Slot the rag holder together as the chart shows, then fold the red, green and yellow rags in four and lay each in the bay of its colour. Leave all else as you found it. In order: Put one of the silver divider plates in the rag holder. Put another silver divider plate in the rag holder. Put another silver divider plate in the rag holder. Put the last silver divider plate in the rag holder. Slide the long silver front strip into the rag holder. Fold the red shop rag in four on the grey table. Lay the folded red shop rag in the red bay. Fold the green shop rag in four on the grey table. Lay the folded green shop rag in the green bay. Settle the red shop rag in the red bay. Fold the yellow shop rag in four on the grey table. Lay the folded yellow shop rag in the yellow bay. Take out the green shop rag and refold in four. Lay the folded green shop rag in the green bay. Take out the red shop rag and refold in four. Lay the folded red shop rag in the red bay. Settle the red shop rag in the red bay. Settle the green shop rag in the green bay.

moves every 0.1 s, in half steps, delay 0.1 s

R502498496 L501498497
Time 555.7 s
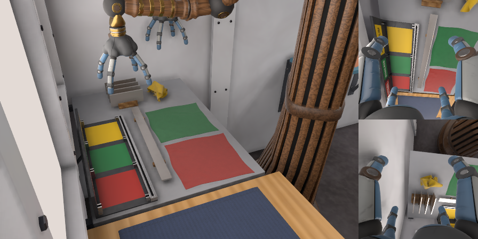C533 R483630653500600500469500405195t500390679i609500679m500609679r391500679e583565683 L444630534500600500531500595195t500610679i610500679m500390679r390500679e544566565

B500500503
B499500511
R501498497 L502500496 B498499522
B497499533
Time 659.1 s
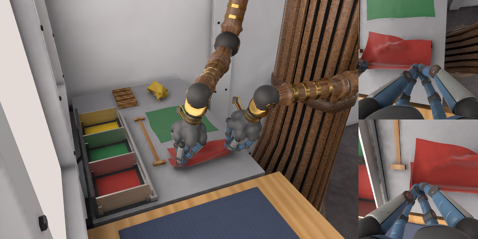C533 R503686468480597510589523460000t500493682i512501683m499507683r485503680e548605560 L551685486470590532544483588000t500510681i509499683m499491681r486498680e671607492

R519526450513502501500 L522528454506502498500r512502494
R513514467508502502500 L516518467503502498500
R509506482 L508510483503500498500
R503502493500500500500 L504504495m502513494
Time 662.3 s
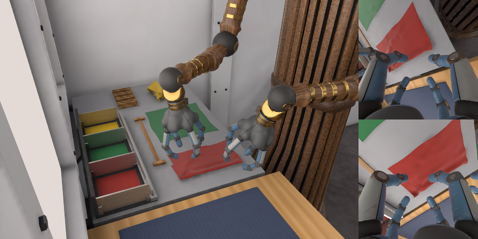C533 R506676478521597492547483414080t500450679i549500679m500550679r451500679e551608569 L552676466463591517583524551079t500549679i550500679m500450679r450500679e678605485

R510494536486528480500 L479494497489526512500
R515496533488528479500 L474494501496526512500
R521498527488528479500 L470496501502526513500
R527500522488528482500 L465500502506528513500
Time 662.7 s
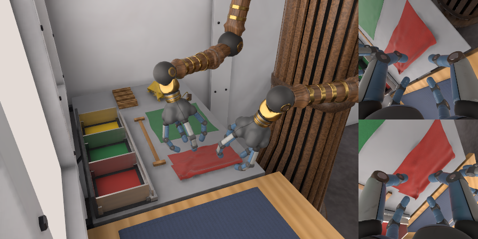C533 R510674484532592477524468408080t500450679i549500679m500550679r451500679e559611577 L546675465458588521588534532079t500549679i550500679m500450679r450500679e675606482

R534502521489528481500 L462500502511530512500
R534502521488528479500 L461500503512530511500
R532500519486530480500 L459500504512530511500
R535502520488530482500 L458500502512530511500
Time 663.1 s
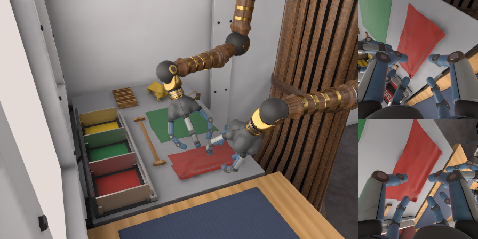C533 R517674488538584461498459409080t500450679i549500679m500550679r451500679e569613584 L537675466457582538590540514079t500549679i550500679m500450679r450500679e663609479

R533504516488528482500 L458502507512530511500
R532514505489524483500 L461512517508526509500
R530520491492518488500 L468520524506518505500
R523522484495508493500 L481522525504508502500
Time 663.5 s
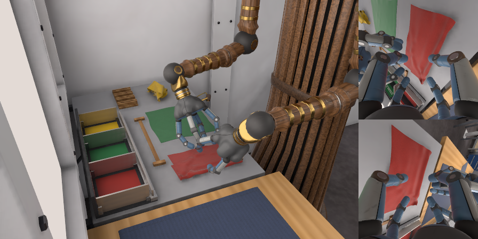C533 R524677488539576448476454414080t500450679i549500679m500550679r451500679e578613590 L528677470461576552589546500079t500549679i550500679m500450679r450500679e649612479

R513518484 L492518520
R506510491500500500500 L498508511498500501500
hold
hold
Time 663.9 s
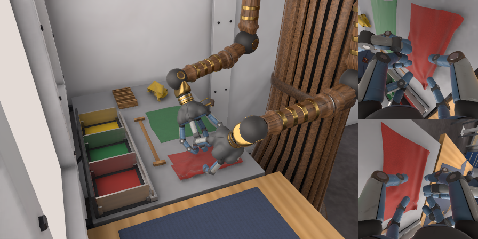C533 R525680486539576447475454415080t500450679i549500679m500550679r451500679e577613589 L527680472461575553589546499079t500549679i550500679m500450679r450500679e648612479

hold
R496496512t500504500i496500500m500497500r504500500 L506498491t500496500i496500500m500504500r504500500
R491494523501500502500t500509500i491500500m500491500r509500500 L510496483499500498500t500490500i490500500m500509500r509500500
R478494527508504504500t500512500i488500500m500489500r512500500 L519492489492504496500t500488500i488500500m500512500r512500500
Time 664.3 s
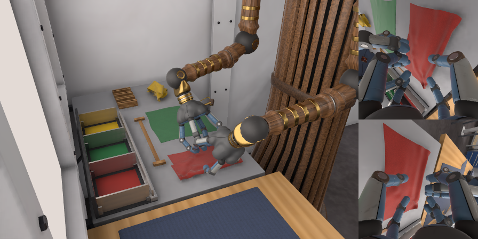C533 R524679488539576448475454415073t500454679i546500679m500547679r454500679e578613590 L528679470461576552589546499072t500545679i546500679m500454679r453500679e648612479

R464494529516508509500t500512500i488500500m500489500r512500500 L531492503484508491500t500488500i488500500m500512500r512500500
R453494527522510511500t500504500i493500500r507500500 L540496519478510489500t500495500i495500500m500507500r511500500
R450496522526512514500t500504498i494500498m500494498r506500498 L539496532474512486500t500495500i495500500m500505500r505500500
R450498515529512514500t500502500i498500500m500499500r502500500 L538498542473514485500t500498499i497500499m500502499r502500499
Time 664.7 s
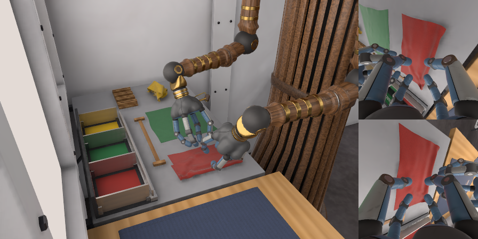C533 R514679494529586457472465411053t500464678i535500679m500536678r465500679e576613589 L536679473471586542592538486051t500535679i536500679m500464679r466500679e654611478

R452500508530512516500t500504500i497500500m500496500r503500500 L535500551472514483500t500493497i490500496m500509496r507500496
R456506496528514517500m500498501 L529508567472512483500t500499500i498500500m500502500r502500500
R461512485528514517500t500501500i499500500m500499500r501500500 L522512582473512485500t500495499i493500498m500507498r508500498
R464516479527512515500t500506498i491500497m500492497r510500497 L518514594474514486500t500492497i488500495m500512495r513500495e483502492
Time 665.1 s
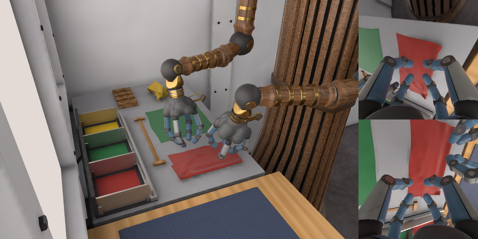C533 R504681494515596475466481408046t500468678i533500679m500534679r467500679e569613584 L543681486485596525593522471042t500531678i531500678m500469678r470500678e657611477

R466516475526512514500t500500501i499500500m500499500r501500500 L513516597474512486500t500502501i502500501m500498501r498500501
R473514478523510513500t500502499i496500498m500496498r504500498 L513516586477510487500
R479510480518508512500t500497501i504500502m500502502r496500502 L510512571482508491500
R487506487511506509500 L509508549488506493500
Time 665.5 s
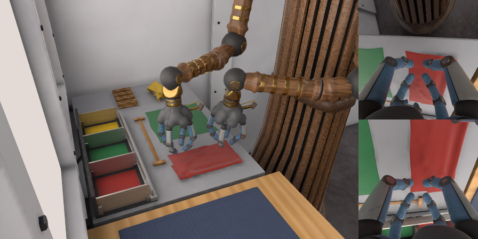C533 R497684489504599491460494409041t500470678i529500677m500530677r471500677e560611576 L545684504495600508592508461044t500532679i531500678m500469678r469500678e651612477

R493502493506504505500 L506504530494504495500m500499501
R499500498504502502500 L503500512
Rr499500500
L501500502
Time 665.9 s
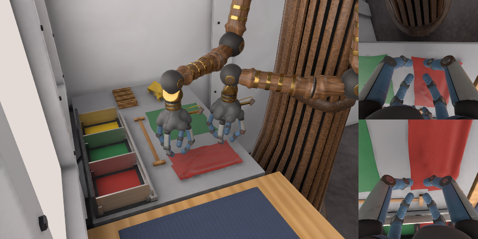C533 R495685488502600495458496409045t500468679i532500679m500532679r468500679e558610574 L546685508498600506591504459045t500532679i532500678m500468679r468500678e648612478

hold
hold
hold
R501506502 L502504499
R503514501 L501512497
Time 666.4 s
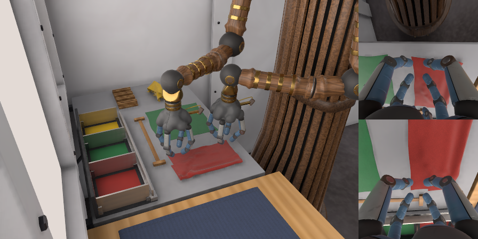C533 R495685488502600494458496409045t500468679i532500679m500532679r468500679e558610574 L546686508498600506591504459045t500532679i532500678m500468679r468500678e648612478

R503524501 L501524497
R501528502 L501530497
R501524502 L502526499
R501516502 L500516500
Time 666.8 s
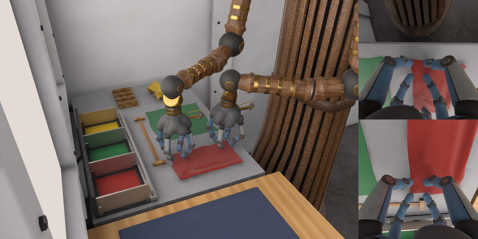C533 R496691488502600495458496409045t500468679i532500679m500532679r468500679e558610574 L546691507498600506591504459045t500532679i532500678m500468679r468500678e648612478

L503508501
Lr499500501
hold
Rt500502501i497500500m500497500r503500500 L501504502t500498500i498500500m500503500r501501501
Rt500504501i494500500m500495500r505500500 Lt500496501i496500501m500505500r503501501
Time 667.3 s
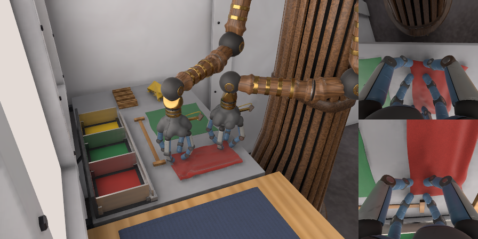C533 R495692488502600495458496409043t500469679i532500679m500532679r469500679e558610574 L546692507498600506591504459044t500531679i532500679m500468679r469500678e648612478

Rt500504500m500495500 Lm500506500r503500501
Rt500505500i494500500m500494500r505500500 Lt500496500i495500500m500506500r503500501
Rt500505500i494500500m500494500r505500500 Lt500495500i494500500m500506500r504500501
Ri494500500m500494500r505500500 Lt500495500i494500500m500506500r504500501
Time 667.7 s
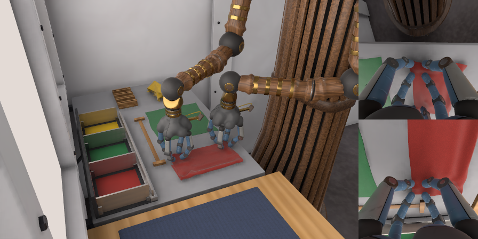C533 R496692488502600495458496409030t500475679i525500679m500525679r475500679e558610574 L546692507498600505591504459031t500526679i527500679m500475679r474500678e648612478

Rt500504500i494500499m500494499r505500500 Lt500495500i494500499m500506499r504500500
Rt500505500i494500499m500494499r505500500 Lt500495500i494500499m500506499r504500500
Ri494500500m500494500r505500500 Lt500495500i494500499m500506499r504500500
Rt500505500i495500500r505500500 Lt500496500i495500500m500505500
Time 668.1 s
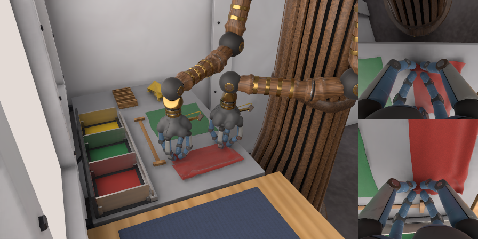C533 R496692488502600495458496409018t500480679i518500679m500518679r480500679e558610574 L546692507498600506591504459018t500519679i520500679m500482679r479499678e648612478

Rt500505500i495500500m500495500r505500500 Lt500495500i495500500m500505500r504501500
Rt500505500i494500500m500494500r505500500 Lt500495500i495500500m500505500r504502500
Rt500505500i494500500m500494500r505500500 Lt500495500i495500500m500505500r504502500
R500502500t500505500i494500500m500494500r506500500 Lt500494500i495500500m500506500r500502500
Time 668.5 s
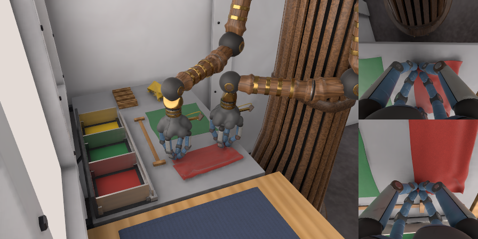C533 R496692488502600494458496409008t500485679i513500680m500513680r485500679e558610574 L546692507498600506591504459009t500515680i515499679m500487679r481498679e648612478

R500502500t500506499i493500499m500493499r506500499 Lt500499499i494501500m500506500
Rt500501499i491500500m500491500r503500499 Li494501499m500507499
Ri490500499m500491499r502500498 Li493501499m500508501
Rt500504498i493500496m500490498r505499497 Li492500501m501508500
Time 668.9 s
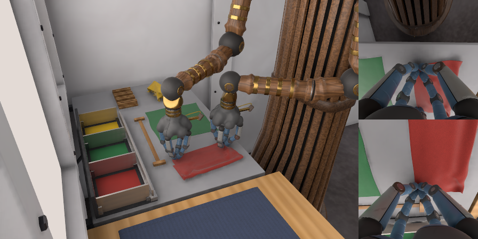C533 R495691488502600494458496409004t500485680i510499683m499509682r486501680e558610574 L545692507498600506591505459003t500515679i511501680m499492681r481499679e648612478

Rt500508497i490501492m501491493r510499495 Li491499500m501505500
Ri489501492 Lt500498499i490498498m502504498r502500499
Lt500495498i491499493m503510495r507500497
Ri490502494r510499495 Li491499492m504511495
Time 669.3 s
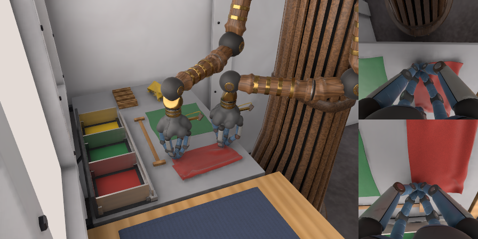C533 R495692488502600494458496409001t500488680i510499681m499509680r486501680e558610574 L545691507498600506591505459002t500515679i508501683m496493682r481500679e648612478

hold
Lt500496498
Rt500506497
Li489498495
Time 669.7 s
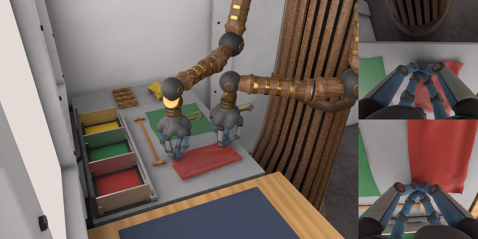C533 R495692488502600494458496409002t500488680i510499681m500509680r486502680e558610574 L545692507497600506591505459000t500513678i510502681m497495682r483501678e648612478

hold
Rt500507496i487501493m500489494r512498494 Lt500496498i487498494m503511495r507499497
Rt500511494i482501490m500483490r517498491 Lt500492495i481498489m503517490r512499493
R503500501t500514492i477501486m500479487r522498488 L504504499t500489493i477499486m503522487r516499491
R503494501m501479487r522498487 L503498498i476499486r516498491
R506486501501500497500 L502490496500500500500
R508476497 L502478492503500501500
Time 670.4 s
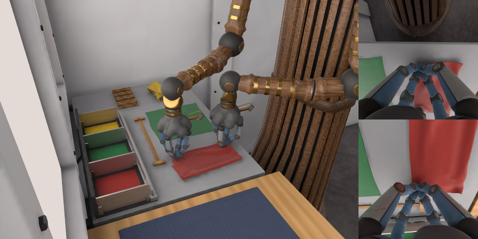C533 R496690488503600495458496409001t500488680i509499681m499509680r487501680e558610574 L545691507498600506591505459000t500511677i509501682m497495681r485502677e648612478

R507468493503498498500 L502468489506500501500
R509462489505498497500t500514492 L503462486508500504500m503522487
R511462488505500497500 L503462483511500505500t500501502i494499499m503503499r499498502
R507478493 L505478489t500498502i492499499r502498502
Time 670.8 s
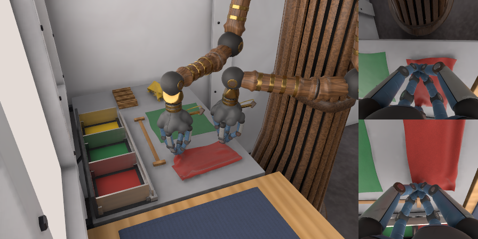C533 R498683486505600497459499409001t500488679i509499681m500509680r487501680e556610572 L546683504495599512591509460000t500512678i510501682m497495682r485502678e652612477

Lt500497501i495499497m503501498
Lt500493499i495499495m503501497r506498500
Lr507498499
R503494501 L502494499r508498499
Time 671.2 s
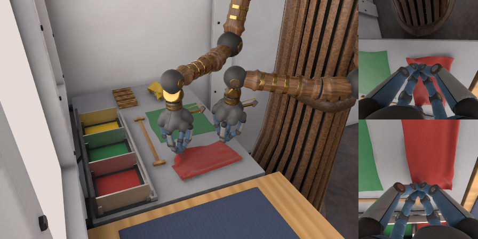C533 R498682486505600498459500409001t500488679i509499681m500509680r487501680e556609572 L546682503495599513591510460000t500510680i512499683m498491681r485501681e652612477

R505488497502500499500 L502488496503500501500r509499498
R504488495 L502488496504500502500t500495497i489502494m501508495r508500495
Lr508500495
R503498501
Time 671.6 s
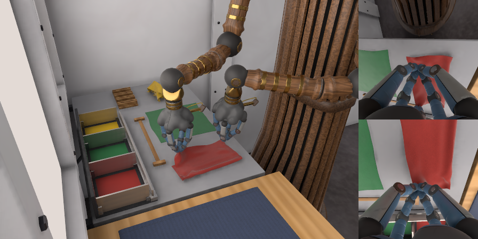C533 R498680485505600498459501409001t500488679i509499681m500509680r487501680e555609571 L546680502494599515591511460000t500509680i512499682m499491681r486501681e653611477

Lt500494497m500507495r508500495
hold
Lt500495497
Li490502494r508500496
R502502503499496498500t500516490i474501483m500476484r525499485 L499500503503500501500t500500499i495502496m500503498r504500497
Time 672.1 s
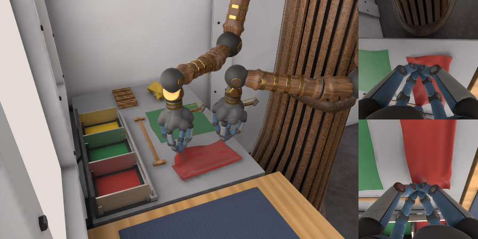C533 R498680485506600498459501409001t500488679i509499681m500509680r487501680e555609571 L546680502494599515591511460000t500509679i512499682m498491680r486500680e653611477

R502506506498492497500t500517490m500475483r525499484 L497500507506500501500t500512500i510502498m500488500r490500499
R503512508495486496500 L491500511511500505500t500524501i518502497m500475501r475500501
R505516511493478493500 L484502518517500508500t500526501i526501501m500472501r472500501
R506520515491472494500 L480504524523500509500t500519499i523500500m500477500r481500500
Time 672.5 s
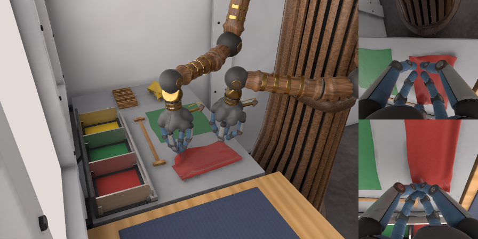C533 R499683486510599496469499405000t500489679i509499681m500508680r487502680e555609572 L544681505491597523590517461038t500529680i526500679m498472680r468501680e653611477

R503522515491470494500i473501482 L478504525527500511500t500511499
R505518514493474493500r525498484 L478502525527500511500t500505499m501494499
R504512509494484495500 L479502522526500509500
R503506505496492498500 L482502517520500508500
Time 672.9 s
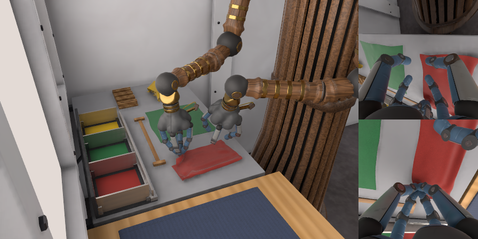C533 R500687489515599493487495401000t500489679i509499681m500508680r487502680e556610574 L538681511485590541589530466060t500540679i540500679m499460679r460501679e653612478

L489502512513500505500i499500500m501500500r501499500
L496500508508500504500
hold
hold
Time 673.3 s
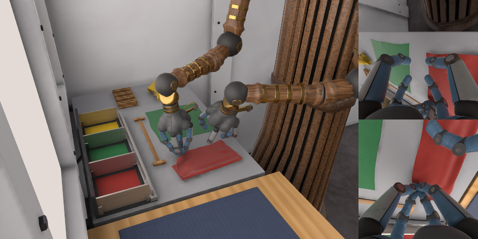C533 R500687489516598492488494401000t500489679i509499681m500508680r487502680e556610574 L536682513482587547588535468061t500540679i540500679m500460679r460500679e653612478

L501498502
hold
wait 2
L502506499
L502514499
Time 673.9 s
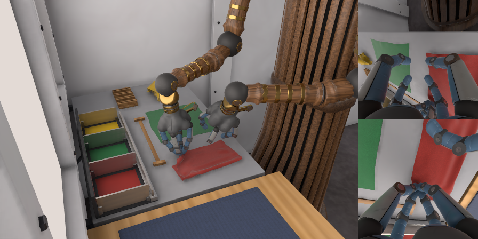C533 R500687489516598492488494401000t500489679i509499681m500508680r488501680e556610574 L536682513482587547588535468061t500540679i540500679m500460679r461500679e653612478

L502526499
L500532500
L500528500
L500518500t500498500i497500500m500503500r504500500
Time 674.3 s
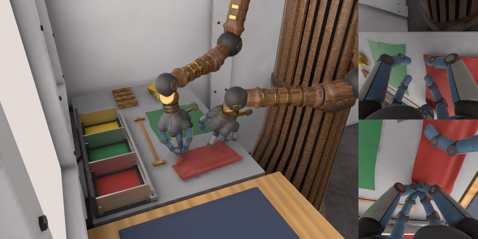C533 R500687489516598493488494401000t500489679i509499681m499508680r488501680e556610574 L536688512482587547588535468061t500540679i540500679m500460679r461500679e652612479

L503508501t500495500i495500500m500505500r506500500
L504504499m500505500r506501500
L504504499t500497501i495500500m500505500r506501500
L505504497t500497501i495500500m500505500r506501500
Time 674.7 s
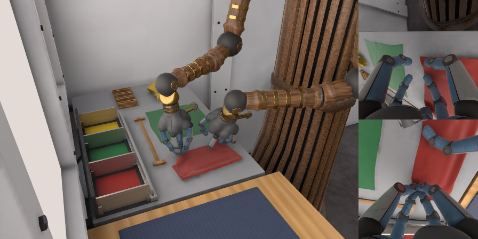C533 R500687489516598493488494401000t500489679i509499681m500508680r488501680e556610574 L536689512482587547588535468050t500534678i535500679m500464679r467500679e652612479

L504504495t500497501i495500500m500505500r505500500
L504504495t500497501i495500500m500505500r506500500
L503504498t500497501i495500500m500505500r505500500
L505504497t500497501i495500500m500505500r505500500
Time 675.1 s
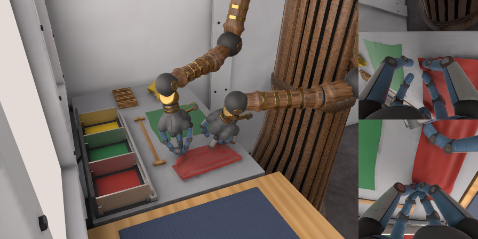C533 R500687489516598493488494401000t500489679i509499681m500508680r488501680e556610574 L537690511482587547588535468038t500527678i530500679m500470679r473500679e652612478

L505504497t500497501i494500500m500506500r506500500
L505504497t500497501i494500500m500506500r505500500
L503504498t500497501i494500500m500506500r505501500
L502504496t500497501i494500500m500506500r506501500
